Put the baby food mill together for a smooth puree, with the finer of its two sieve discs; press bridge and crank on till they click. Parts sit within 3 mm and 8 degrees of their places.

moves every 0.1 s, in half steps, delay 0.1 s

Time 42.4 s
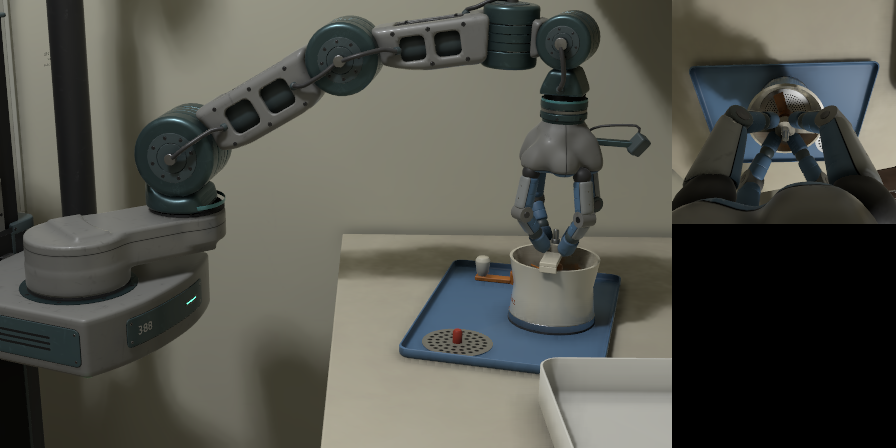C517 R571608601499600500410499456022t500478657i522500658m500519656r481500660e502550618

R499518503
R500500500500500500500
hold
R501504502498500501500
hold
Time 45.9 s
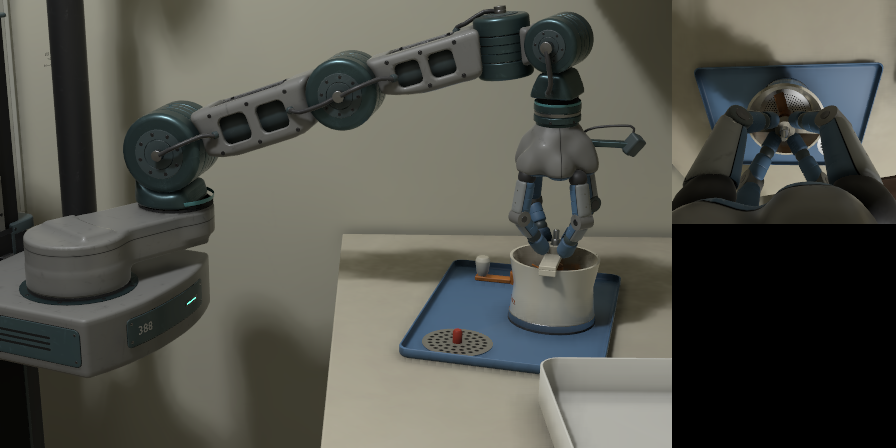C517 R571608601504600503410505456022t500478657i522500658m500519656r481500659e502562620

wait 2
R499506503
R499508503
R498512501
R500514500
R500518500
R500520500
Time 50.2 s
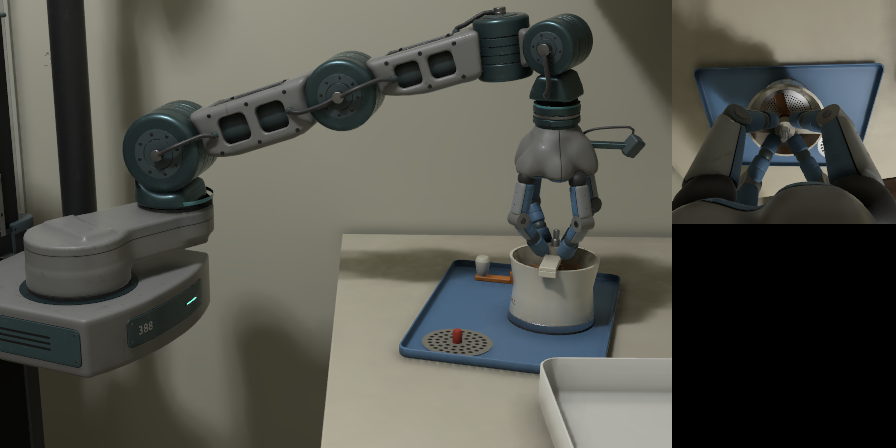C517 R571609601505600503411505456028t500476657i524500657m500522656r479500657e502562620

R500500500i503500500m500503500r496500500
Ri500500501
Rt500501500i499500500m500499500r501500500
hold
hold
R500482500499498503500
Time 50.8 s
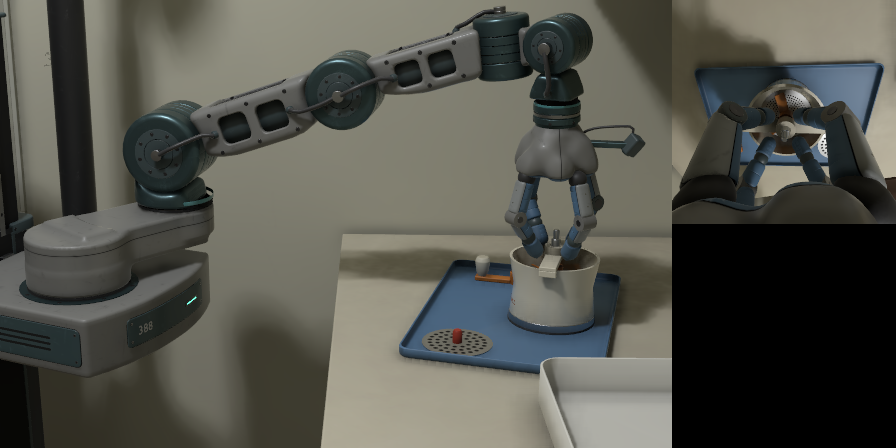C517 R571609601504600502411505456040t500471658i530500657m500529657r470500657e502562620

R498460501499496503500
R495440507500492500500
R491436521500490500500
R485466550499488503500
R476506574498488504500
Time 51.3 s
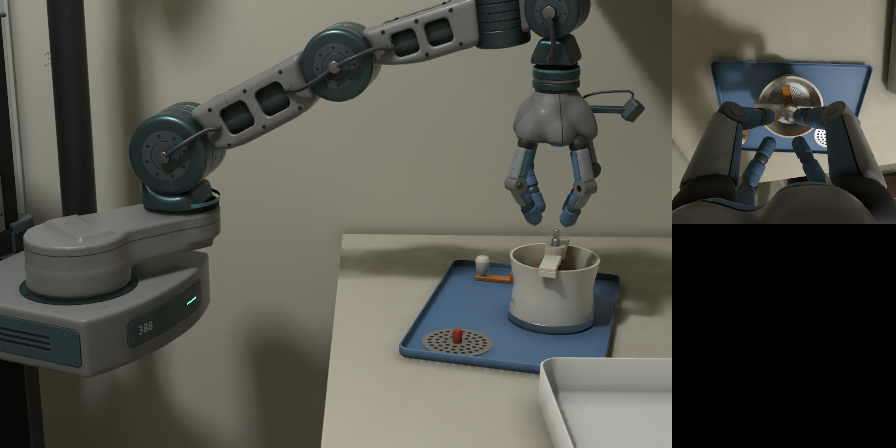C517 R570597604503600502413504450040t500471658i529500657m500529658r471500657e501552619

R472532591498488504500
R469540590498490501500
R472548579498490501500
R474554575499490503500
R481554562499492503500
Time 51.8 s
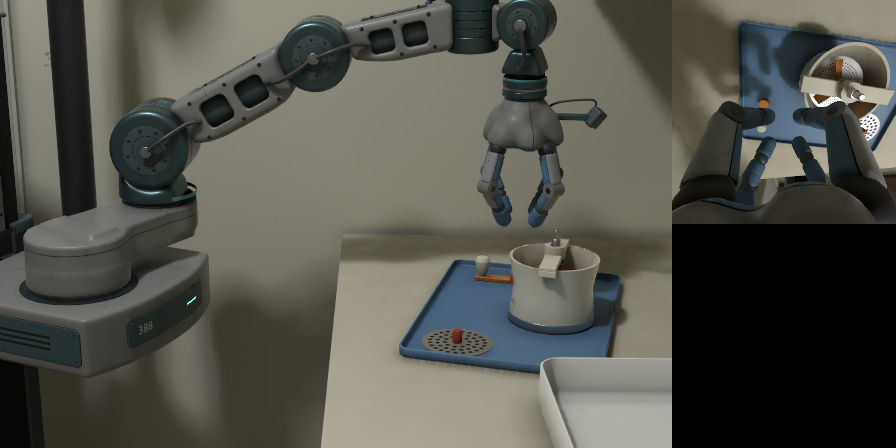C517 R562606626501600501419501442040t500471658i529500657m500529658r471500657e492551634

R483550547498494501500
R488538530498494501500
R491528521
R497516511
hold
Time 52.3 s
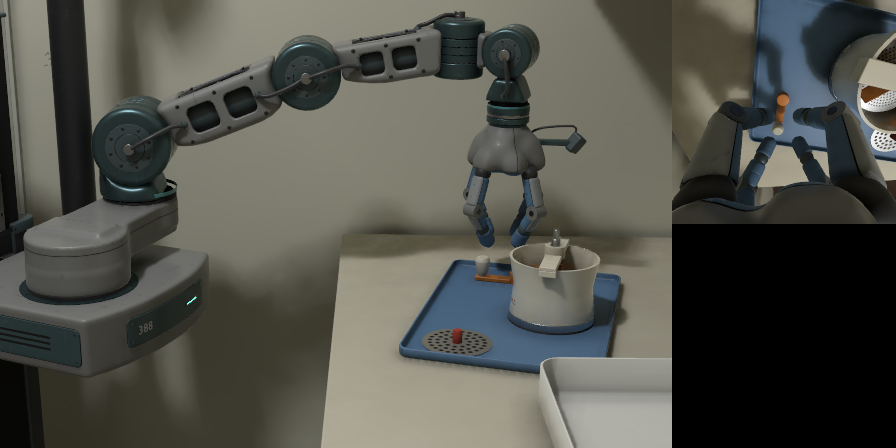C517 R559617636500600500422500438040t500471658i529500657m500529658r471500657e489559642

hold
hold
hold
R517510497500498500500
R531522494
R534534494
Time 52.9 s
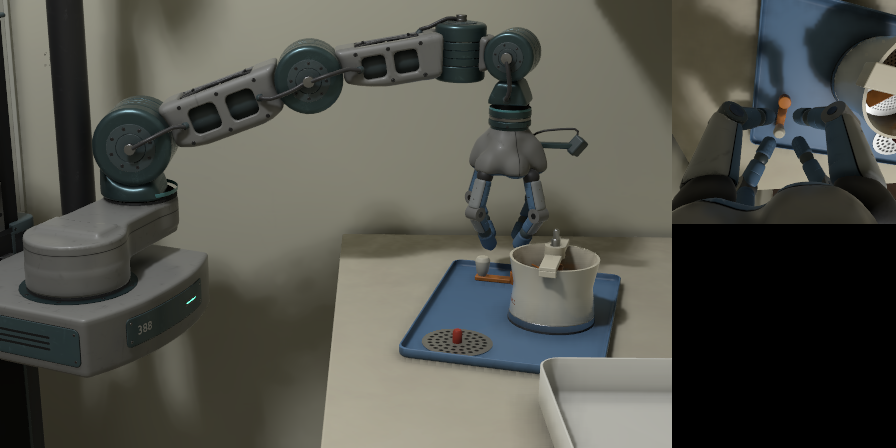C517 R561618636500600500422500437040t500471658i529500657m500529658r471500657e490561642

R526534497502500499500
R513534499
R506536499
R500534500
R500530500
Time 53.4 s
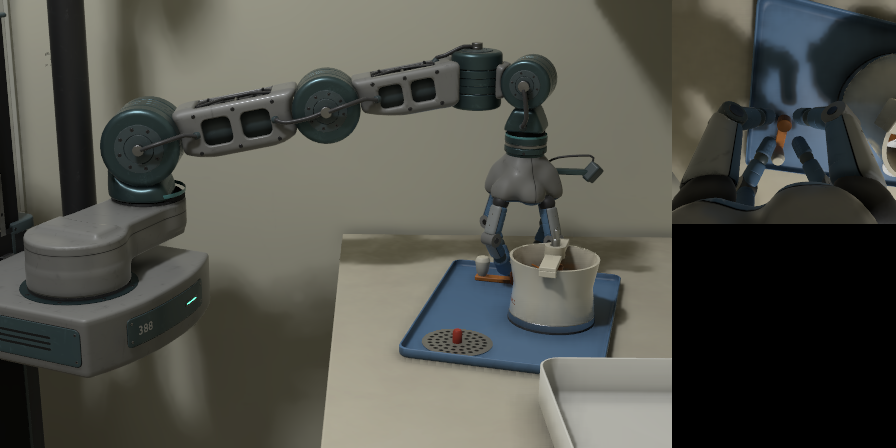C517 R565627635499600500422500437040t500471658i529500657m500529658r471500657e495571641

R500518500
hold
hold
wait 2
Rt500505500i495500500m500495500r504500500
hold
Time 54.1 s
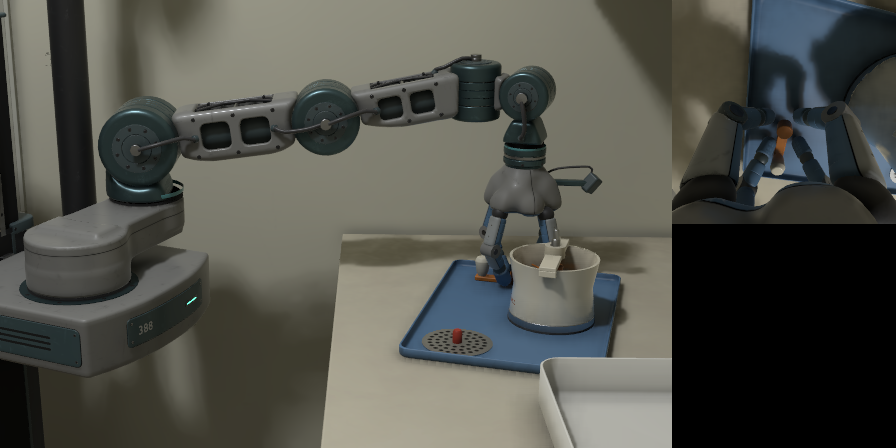C517 R565631635500600500422500437040t500471658i529500657m500529658r471500657e495575642

Rt500505500m500495500r504500500
Rt500505500i495500500m500495500r504500500
Rt500505500i495500500m500495500r504500500
Rt500505500i495500500m500495500r504500500
Rt500505500i495500500m500495500r504500500
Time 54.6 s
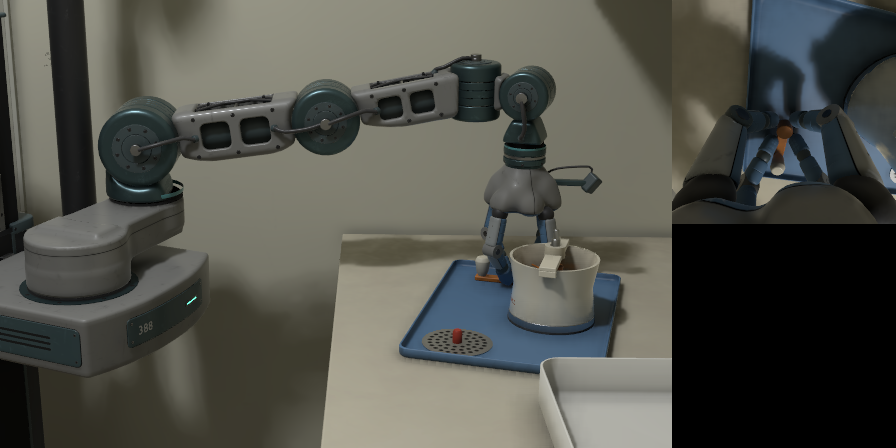C517 R565631635500600500422500437025t500479658i523500657m500522658r476500657e495575642

Rt500505500i495500500m500495500r504500500
Rt500500499i495500500m500499499r504500500
Rt500500499i500500499r505500500
Rt500506498i494500497m500492497r505500498
Rt500514494i482500490m500480490r516500491
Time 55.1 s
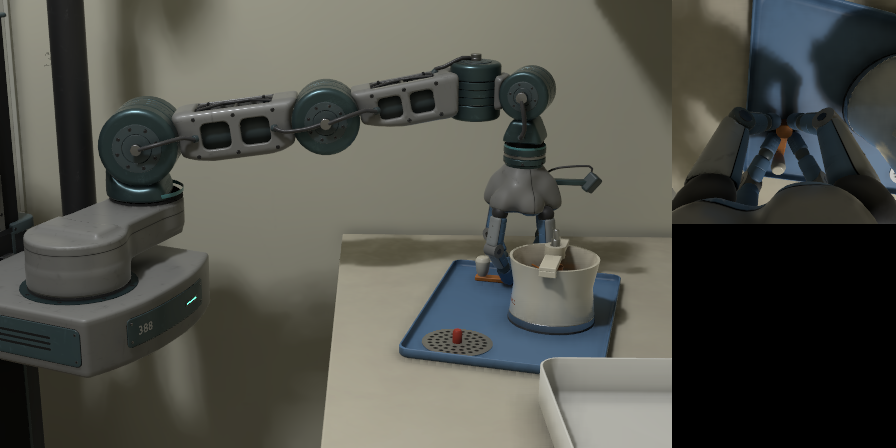C517 R565631635500600500422500437020t500481658i519500658m500520658r480500658e495575641

Rt500519490i473500484m500472484r525500484
Rt500515492i478500488m500476487r520500488
R501490495t500514493i480500489r519500489
R502468487
R503442477
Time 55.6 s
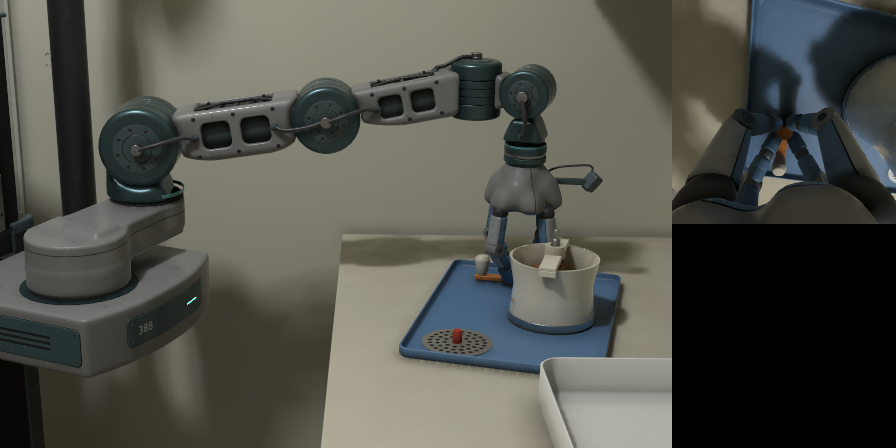C517 R566630635500600500422500437016t500484657i517500657m500519658r482500657e495575641

R504420467
R508412454
R510410441
R511418427
R514428416e515446426
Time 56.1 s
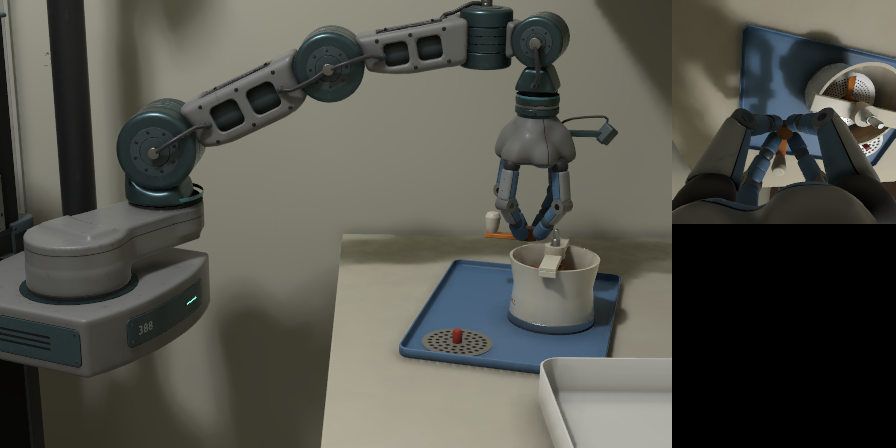C517 R567611625500600500422500437016t500484657i517500657m500519658r482500657e497555634

R516446412
R515462418i478501488m500474486r520501489
R512478433t500516492i476501486m500472484r523501487
R509494451t500513493i480501489m500476487r519501489e517518469
R504500467i480501489r519501489
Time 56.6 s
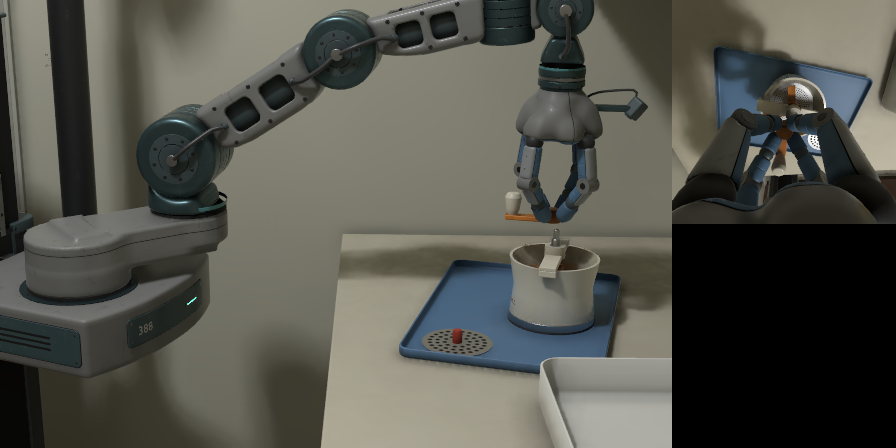C517 R571598603500600500422500437016t500484657i517500657m500519658r482500657e501548617

Ri480501489r519501489
R501500497i480501489r519501489
hold
hold
hold
R501502502500500496500
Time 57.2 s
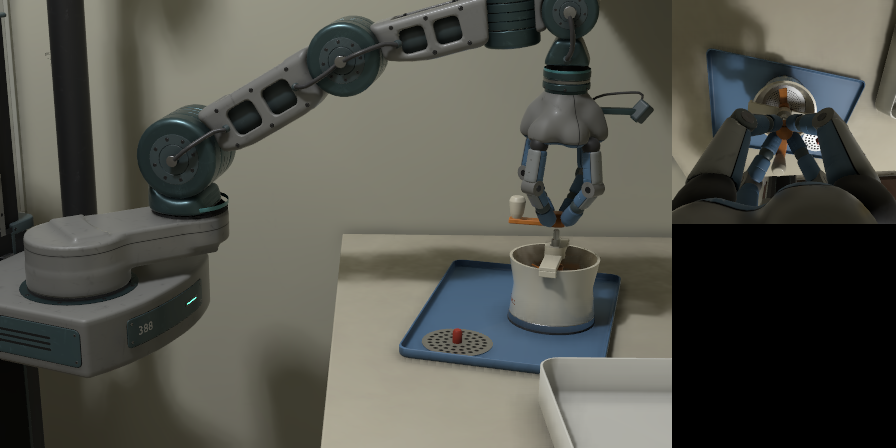C517 R571598600500600500422500437016t500484657i517500657m500519658r482500657e503549615

R501502502499500491500
R499504503
R500508500500500496500t500514493i479501488m500474486r521501488
R501512497499500498500i479501488r521501488
R500510500i479501488r521501488
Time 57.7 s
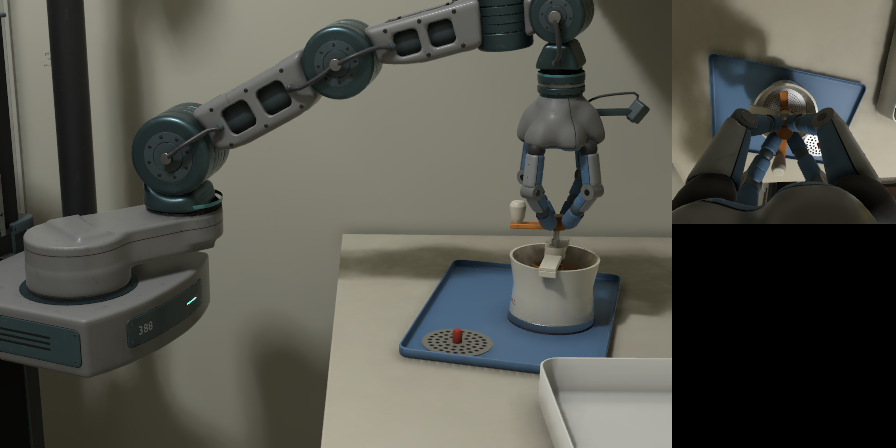C517 R572600600505600501422504437016t500484657i517500657m500519658r482500657e501551618

R498510501i479501488r521501488
R499512498i479501488r521501488
R500510500i479502488r521502488
R500510500i479502488m501474485r521502488
R500510500t500513493i480502489m501476486r519502489
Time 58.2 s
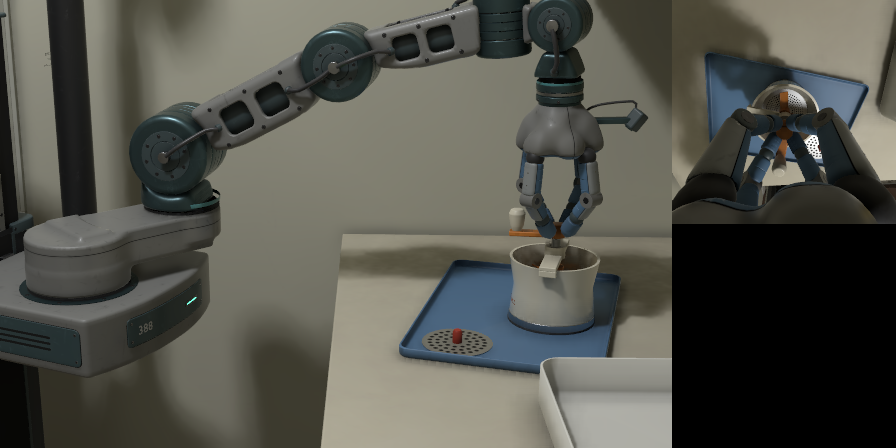C517 R572602601505600500422504437016t500484657i517500657m500519658r482500657e501552619

R500512500t500514493i479502488m501474485r521502488
R500514500t500516492i476502486m501471483r523502486
R499518498t500517490i473502483m501469480r525502484
R502500499t500518490i472502482m501468479r527502483
Ri472502483m501468480r527502484
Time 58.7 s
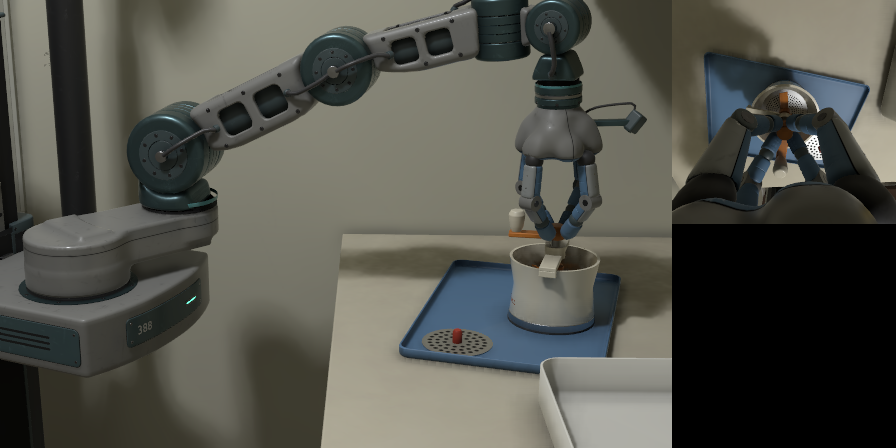C517 R571603601505600500422504437015t500485657i517500657m500519658r482500656e501554619

R502502499i472502483m501468480r527502484
Ri472502483r527502484
Ri472502483r527502484
Ri472502483r527502484
Ri472502482m501468479r527502483
R500504500i472502483m501468479r527502484
R500508500i472502483m501468479r527502484
R500512500i472502483m501468479r526502484
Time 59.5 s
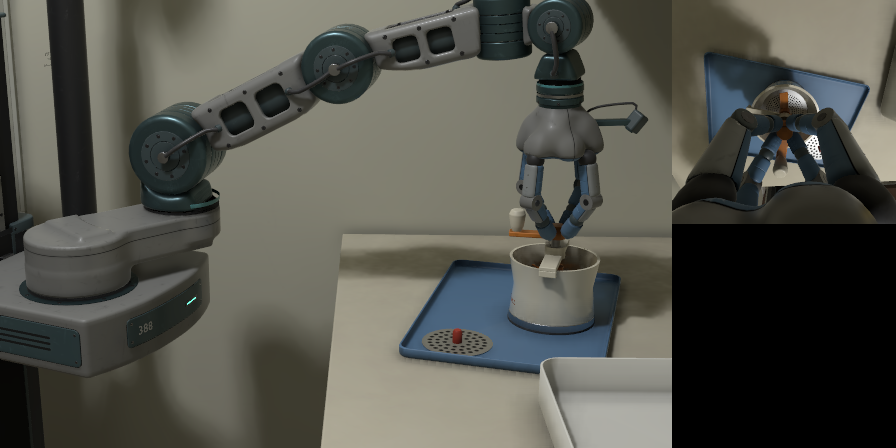C517 R572603601505600500422504437015t500485657i517500657m500519658r482500656e501553619

R500514500t500517491i472502483m501468479r526502484
R500516500i472503483m501468479r526503484
R502520499i472503483m501468479r526503484
R502522499i472503483m501468479r526503484
R502526499t500519489i472500482m500469480
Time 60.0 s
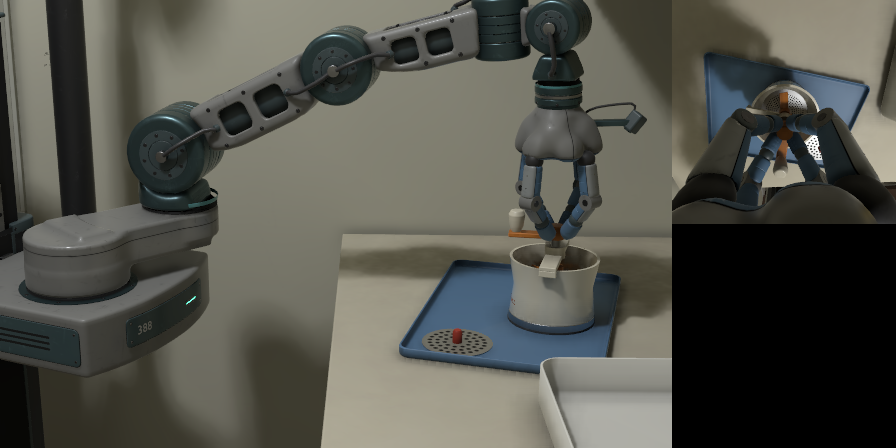C517 R572603601505600500422504437015t500485657i517500657m500519658r483500656e501553619

R502526499
R502528499
R502532499
R502534499
R502538499
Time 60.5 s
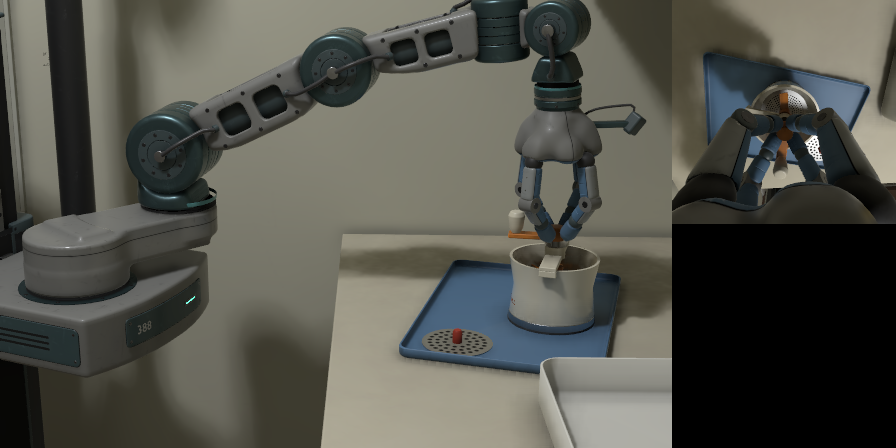C517 R571603601506600500422504437015t500485656i517500657m500519657r482500655e501554619

R503540501
R503544501
R503546501
R504504500501500502500
hold
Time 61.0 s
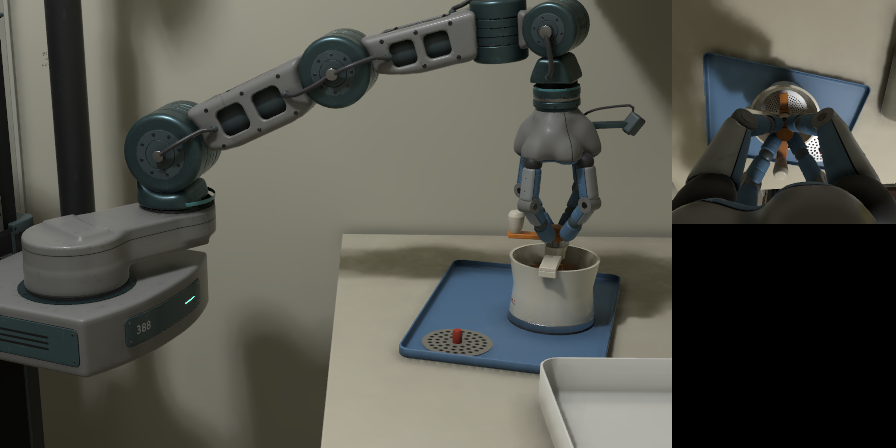C517 R571604601506600500422505437014t500485656i516500656m500519657r482500655e501555620

hold
R500506500
hold
hold
R500504500498500501500
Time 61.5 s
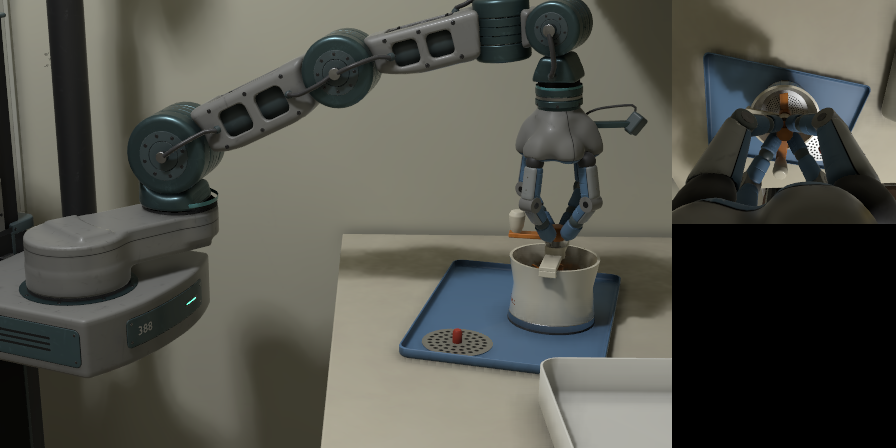C517 R572603600505600500422504437015t500485656i516500656m500519657r482500655e501554619

R500500500499500503500
R500496500
R500492500t500518490i473500484m500469482r526500485
R500488500t500513494i481500490m500476488r519500491
R500488500
